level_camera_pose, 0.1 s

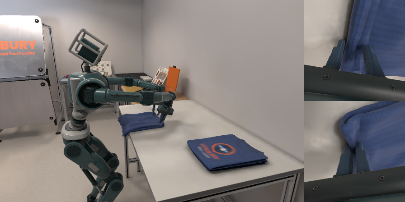R 64 554 1341, -33 94 3, -91 -30 -28, 7. L 28 544 1485, -20 96 -18, -93 -24 -26, 36. Base. Camera 581, 0 28 96, 100 1 0
R516639585467594503409470472007 L507636621480596482407476474036 B500500500

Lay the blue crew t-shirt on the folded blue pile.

R516639585467594503409469472004 L507636621484597483406480474040
